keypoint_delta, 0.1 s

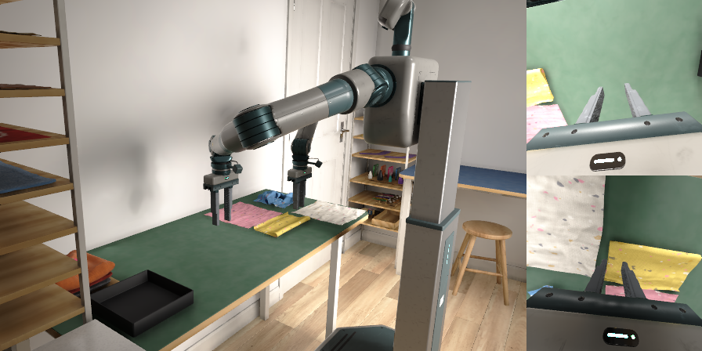R 167 550 1715, 1 100 -1, -59 0 -81, 34. L -133 489 1346, 1 100 0, -60 1 -80, 50. Base. Camera 1396, 1 24 97, 100 -2 0

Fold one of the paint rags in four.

R499514506498500498498499498 L500500500 B500500500
